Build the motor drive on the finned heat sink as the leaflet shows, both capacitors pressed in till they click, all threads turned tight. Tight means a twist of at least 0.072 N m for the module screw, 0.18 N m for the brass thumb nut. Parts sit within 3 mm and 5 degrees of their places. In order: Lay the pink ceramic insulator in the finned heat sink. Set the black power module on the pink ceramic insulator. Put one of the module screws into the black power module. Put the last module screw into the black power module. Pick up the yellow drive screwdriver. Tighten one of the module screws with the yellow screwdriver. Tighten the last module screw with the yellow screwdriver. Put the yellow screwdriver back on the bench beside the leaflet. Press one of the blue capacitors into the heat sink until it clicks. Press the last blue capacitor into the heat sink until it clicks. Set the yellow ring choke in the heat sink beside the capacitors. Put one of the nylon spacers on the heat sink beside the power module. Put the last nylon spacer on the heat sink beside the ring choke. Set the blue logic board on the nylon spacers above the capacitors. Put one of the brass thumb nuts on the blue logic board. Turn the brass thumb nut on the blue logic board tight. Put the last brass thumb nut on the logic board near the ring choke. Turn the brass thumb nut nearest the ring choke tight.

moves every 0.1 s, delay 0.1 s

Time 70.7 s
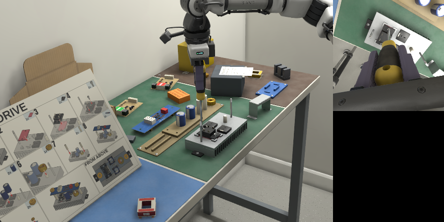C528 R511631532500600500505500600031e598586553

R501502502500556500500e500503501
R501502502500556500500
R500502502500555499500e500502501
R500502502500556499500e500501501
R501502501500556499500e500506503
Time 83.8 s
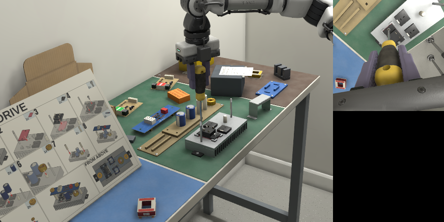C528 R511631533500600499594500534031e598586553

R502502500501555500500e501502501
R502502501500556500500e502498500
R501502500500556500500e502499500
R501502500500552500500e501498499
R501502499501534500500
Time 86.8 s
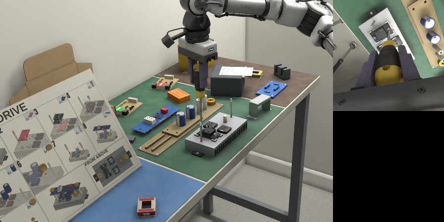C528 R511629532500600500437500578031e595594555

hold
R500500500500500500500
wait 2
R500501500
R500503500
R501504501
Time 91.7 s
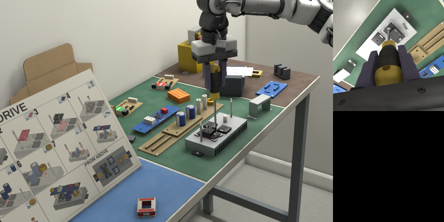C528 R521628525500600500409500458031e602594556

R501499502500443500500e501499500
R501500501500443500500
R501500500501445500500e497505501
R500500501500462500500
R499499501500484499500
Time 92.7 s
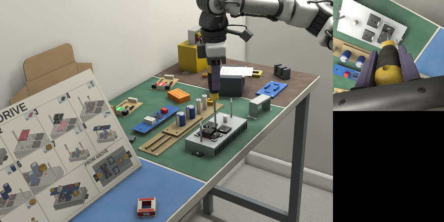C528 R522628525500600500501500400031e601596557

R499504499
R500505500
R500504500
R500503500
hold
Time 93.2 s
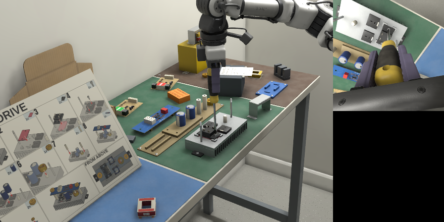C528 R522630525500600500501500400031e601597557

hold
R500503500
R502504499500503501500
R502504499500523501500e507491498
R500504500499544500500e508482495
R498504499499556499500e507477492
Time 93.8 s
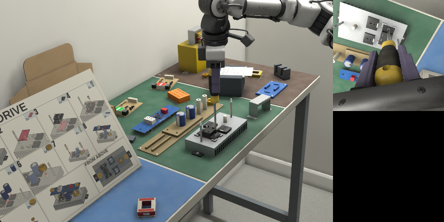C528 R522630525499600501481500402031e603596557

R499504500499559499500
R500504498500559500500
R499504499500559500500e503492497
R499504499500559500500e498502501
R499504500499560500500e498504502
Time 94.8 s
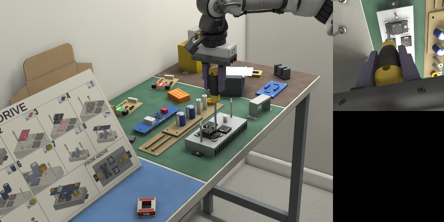C528 R521630524499600500423499563031e605586553

R500504501499560500500e498505502
R499504502499560499500e499502501
R499504501499559499500e499500500
R500504500500559500500e500499499
R501504500500559500500e500504502
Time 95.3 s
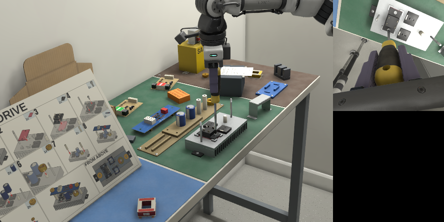C528 R520630525500600500516500599031e605586553

R501504501499559500500e501500500
R501504501499559500500e500502501
R501504501499560500500e501501500
R501504501499559500500e500504501
R501504501499559500500e501499499
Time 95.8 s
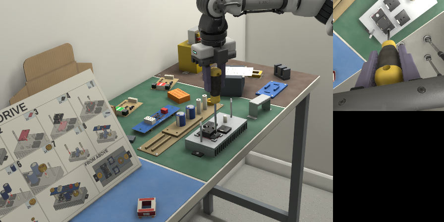C528 R521630525499600500593500537031e605586553

R501504499500559500500e500500500
R501504499500560500500e501497499
R501503499500556500500e500501501
R501503500499536500500
R500503501499515500500
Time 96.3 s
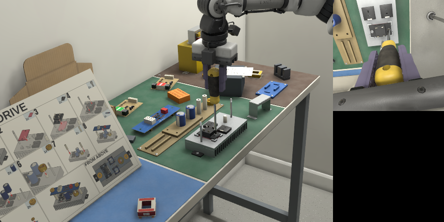C528 R522630525500600501581501442031e606585553

hold
R500503500
hold
R500501500
R500499500
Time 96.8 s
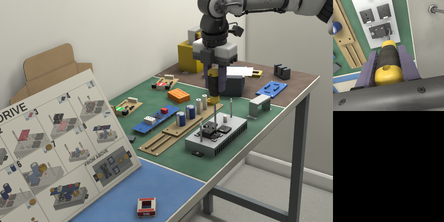C528 R522630525499600500578501437031e606585553

R500497500
R500496499500496500500
R500496500500478500500
R499498501500458500500e491519507
R498500501500447499500
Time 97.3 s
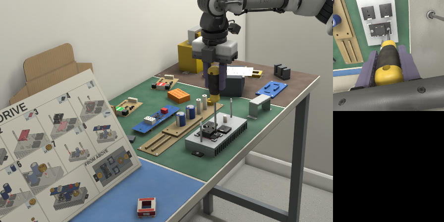C528 R522629525499600500589500454031e606586553

R497501500500445499500
R499500500500445500500e495509503
R499500499500445500500
R499499499500445500500e499501500
R499500499500445500500e499501500
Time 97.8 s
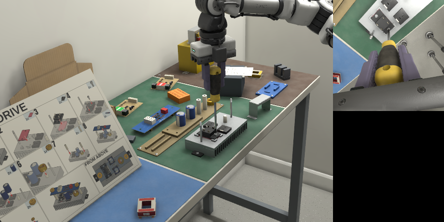C528 R521629525500600500588500548031e602594556

R499500499500445500500e502496499
R500500498500445500500e500499500
R500500499500445500500e501499500
R500500499500444500500e501501501
R500500499500444500500e501497499
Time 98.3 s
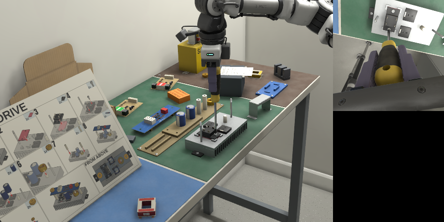C528 R520629525500600500510500600031e601594556

R501500498500445500500e501500500
R501499499500445500500e499504501
R501499499500445500500e500502501
R502500500500445500500e500503501
R502500500500445500500e503499500
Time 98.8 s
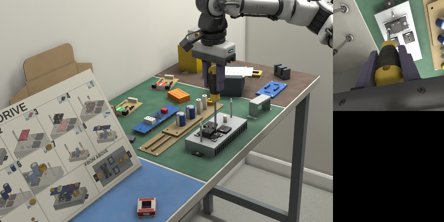C528 R521629524500600500423500563031e601594556

R500500499500444499500e500500500
R500500500500444499500e501497499
R501500500500445500500e501500500
R502500501500445500500e503499500
R502500501500444500500e501502501
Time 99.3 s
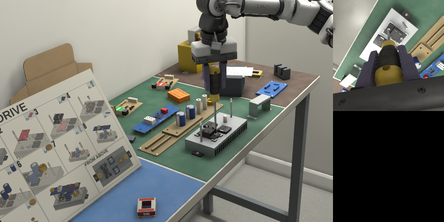C528 R521629524500600500404500471031e602594556

R501500501500448500500e502497499
R500501501500467500500
R500503501500487500500
R500505501
R500505500500503500500
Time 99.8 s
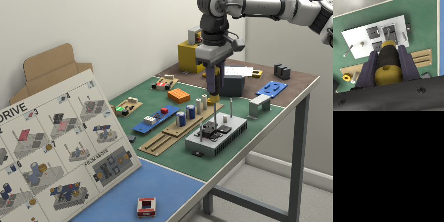C528 R522630525500600500437500422031e603594556

R499503500500522499500
R498503500500543499500
R499503499500554500500e505485495
R499503500500556500500
R499503500500557500500e505485494
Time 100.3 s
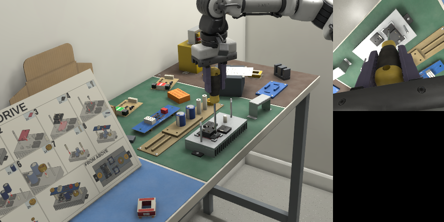C528 R521630524500600500405500469031e604590555

R499503500500558500500e502493497
R499503500500557500500e499501500
R499503500500557500500e499502501
R499503500500557500500e499502501
R499503501500557500500e500499500
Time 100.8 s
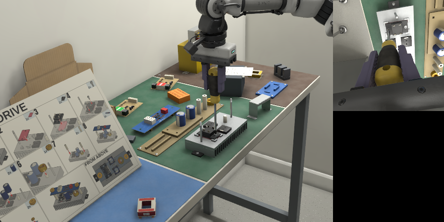C528 R521630524500600500423500563031e605586554

R499503501500557500500e500501500
R499503501500557500500e501499500
R500503501500557500500e499505502
R500503501500557500500e502499500
R500503501500557500500e501503501
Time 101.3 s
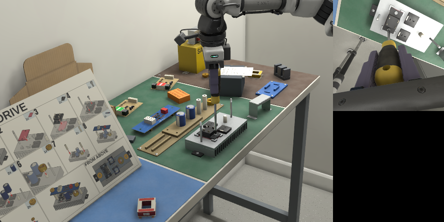C528 R520630525500600500501500600031e604586554

R500503501500557500500e502498499
R500503501500557500500e500502501
R500503501500557500500e502501501
R500503501500557500500e502505503
R502503500500557501500e502500500
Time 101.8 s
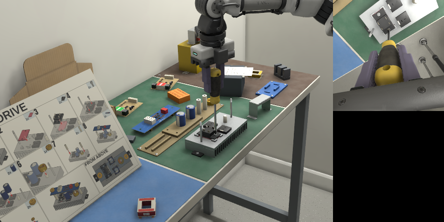C528 R521630525500600500589500545031e605586553

R502503500500557501500e503502501
R501503500500557500500e503498499
R501503501499557500500e503493497
R501503500500554500500e504493497
R501503500500535500500
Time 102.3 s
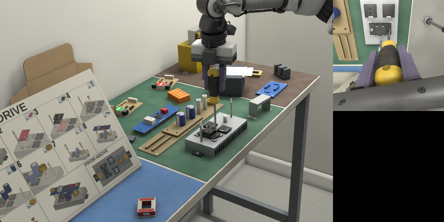C528 R521630525500600500587500450031e606585553

R500503500500515500500
hold
hold
R500501500
R500499500
R500497500
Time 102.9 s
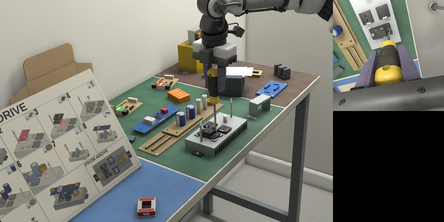C528 R521630525500600500574500433031e607583552

R500496500500497500500
R500497500500478500500
R499499501500458500500e492520509
R498499501500447500500
R499500500500445500500
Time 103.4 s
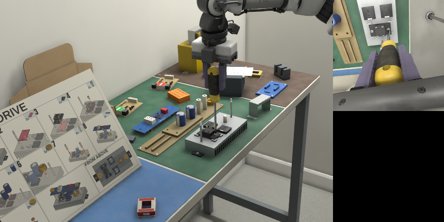C528 R521629525500600500590500457031e605587554

R499500500500445500500
R499500500500445500500e494508502
R499500498501445500500
R499499498501445500500e499498499
R499500499500445500500e498500500
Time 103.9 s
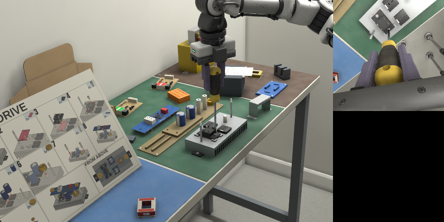C528 R521629525500600500586500551031e602594556

R500500500500445500500e502496499
R500500498500444500500e499503501
R500500499500445500500e499501500
R500500499500445500500e498501500
R501500499500445500500e501497499
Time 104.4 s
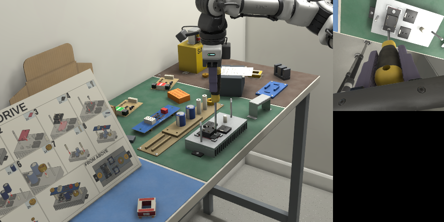C528 R520629525500600500506500600031e601595556

R501500499500444500500e500500500
R500500499500444499500e500498499
R500500499500445499500e499500500
R501499499500445500500e501498499
R501499500500445500500e502501501
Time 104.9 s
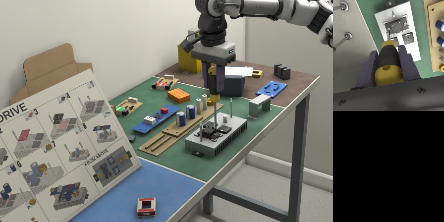C528 R521629524500600500420500560031e601594556

R502500500500445500500e502499500
R502500500500445500500e501500500
R502500501500444500500e502498499
R501500501500444500500e500500500
R499500501500448499500e499500500
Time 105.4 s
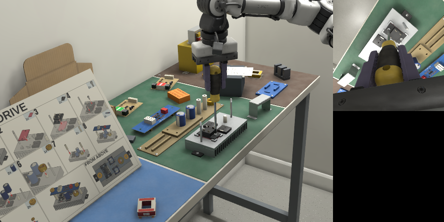C528 R522629524500600500406500467031e603594556

R500502501500467500500e501497499
R500503500500487500500e504493498
R501504500
R500504500500503500500
R500503500500522500500
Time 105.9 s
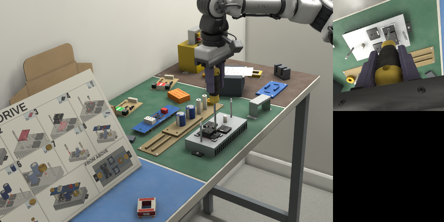C528 R522630525500600500432500426031e603592556

R500503499500542500500e503492497
R499503499500554500500
R499503499500556500500
R499503501499556500500e501493497
R499503501499556500500e498499499
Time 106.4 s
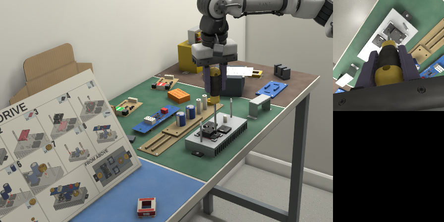C528 R521630524500600500401500485031e605586554

R498503502499557499500e497503501
R499503500500557500500e499499499
R500503501500557500500e499501500
R500503501500556500500e498505502
R499503500500556500500e498502501
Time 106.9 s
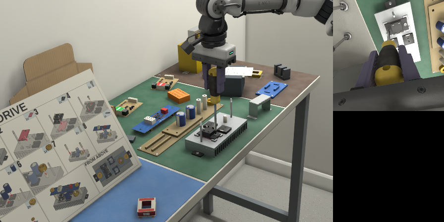C528 R521630524499600500433500574031e605586553

R499503501500557499500e498501500
R500503501500557500500e500499499
R500503501500556500500e501502501
R500503501500556500500e501499500
R500503501500557500500e500501501
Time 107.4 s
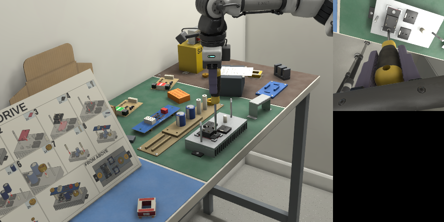C528 R520630525500600500524500597031e605586553

R500503501500557500500e502500500
R501503501500556500500e500505502
R501503501500556500500e502500500
R501503500500557500500e501503502
R501503500500557500500e503497499
